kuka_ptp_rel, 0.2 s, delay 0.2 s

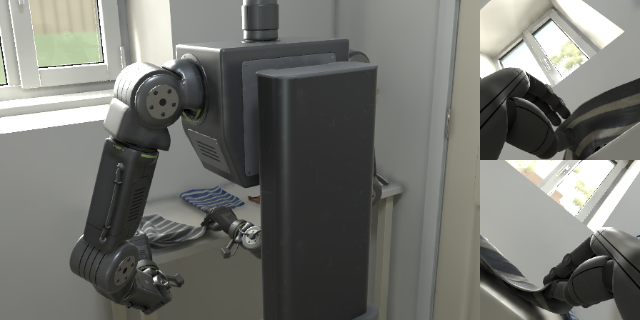R joints 7 26 -60 79 -104 -53 134, 474 -89 833, 85 15 -50, 49 9 87, 0, tips 13 34 105, 20 41 105, 4 41 106, -11 39 102, -23 40 92. L joints 5 22 -57 66 -122 -68 150, 466 121 838, 95 -14 -27, -27 4 -96, 12, tips 13 -29 103, 17 -52 105, 3 -53 105, -11 -51 102, -23 -52 92. Torso joints 825. Base. Camera -725 532 1420, 82 -50 -29, -53 -85 -3

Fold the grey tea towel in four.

L: PTP_REL {A1 0.13, A2 -0.14, A3 -0.11, A4 -0.67, A5 -0.10, A6 -0.29, A7 0.42}
L: GRIP(5.8)
L: SET_thumb({thumb_x -0.1, thumb_y -3.3, thumb_z -0.6})
L: SET_index({index_x 0.0, index_y 0.3, index_z 0.1})
L: SET_middle({middle_x 0.0, middle_y -0.2, middle_z -1.4})
L: SET_ring({ring_x 0.0, ring_y 2.3, ring_z 0.0})
L: SET_little({little_x -0.4, little_y 3.1, little_z 0.0})
